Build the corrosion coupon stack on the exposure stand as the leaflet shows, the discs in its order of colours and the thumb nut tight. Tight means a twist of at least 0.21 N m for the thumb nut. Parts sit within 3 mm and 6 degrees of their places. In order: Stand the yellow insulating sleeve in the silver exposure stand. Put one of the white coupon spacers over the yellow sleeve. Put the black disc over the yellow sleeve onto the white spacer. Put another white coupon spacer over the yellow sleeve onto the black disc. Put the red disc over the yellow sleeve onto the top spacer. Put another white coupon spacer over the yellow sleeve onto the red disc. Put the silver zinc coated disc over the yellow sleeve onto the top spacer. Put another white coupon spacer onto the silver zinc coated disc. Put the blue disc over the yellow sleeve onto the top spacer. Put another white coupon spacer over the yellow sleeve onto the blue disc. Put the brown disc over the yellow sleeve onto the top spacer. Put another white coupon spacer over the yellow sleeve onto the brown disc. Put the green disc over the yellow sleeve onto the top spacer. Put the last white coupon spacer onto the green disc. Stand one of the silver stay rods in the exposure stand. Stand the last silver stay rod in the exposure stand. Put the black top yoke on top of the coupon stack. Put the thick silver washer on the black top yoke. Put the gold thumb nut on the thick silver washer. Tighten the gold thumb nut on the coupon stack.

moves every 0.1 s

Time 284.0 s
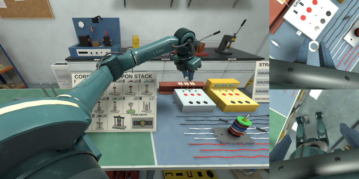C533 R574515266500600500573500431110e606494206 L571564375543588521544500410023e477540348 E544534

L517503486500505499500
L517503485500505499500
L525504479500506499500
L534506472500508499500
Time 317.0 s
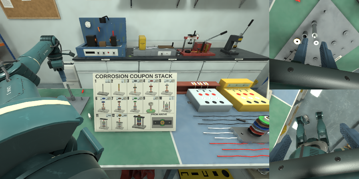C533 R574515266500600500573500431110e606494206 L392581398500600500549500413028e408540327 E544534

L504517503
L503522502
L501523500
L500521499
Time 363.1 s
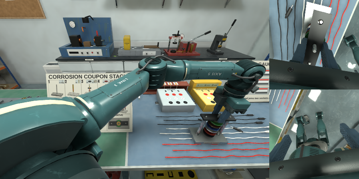C533 R574515266500600500573500431110e606493206 L590589331501600500498500400031e514536330 E544534

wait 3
L499499500
L499499499
L499501499
L499502499
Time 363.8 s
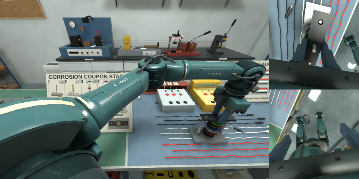C533 R574515266500600500573500431110e606493206 L590589331501600500498500400031e514536330 E544534

L499504500
L499505500
L500500500
L499500500
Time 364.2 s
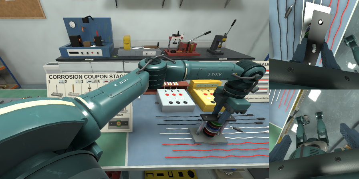C533 R574515266500600500573500431110e606493207 L590589331501600500498500400031e514536330 E544534

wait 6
L499499499
L499500499
L499502499
L499504499
L499505499
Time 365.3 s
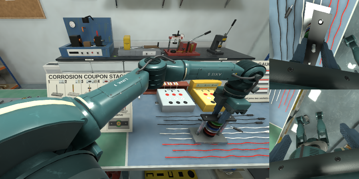C533 R574515266500600500573500431110e606493207 L590589331501600500498500400031e514536330 E544534

L500500500500500500500
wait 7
L500499500
L500500500
L500502500
L500504500
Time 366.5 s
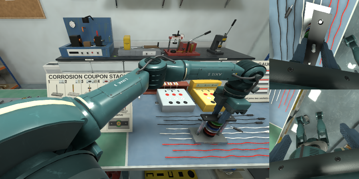C533 R574515266500600500573500431110e606493207 L590589331501600500498500400031e514536330 E544534

L501505500
hold
L500500500
hold
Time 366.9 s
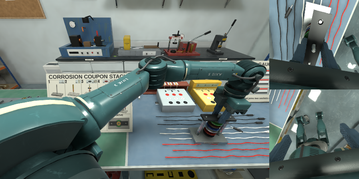C533 R574515266500600500573500431110e606493206 L590589331501600500498500400031e514536330 E544534

hold
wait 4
L499499500
L498499501
L498501501
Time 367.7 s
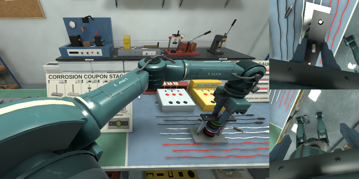C533 R574515266500600500573500431110e606493206 L590589331501600500498500400031e514536331 E544534

L497503501
L497505501
L499500500500500500500
hold
hold
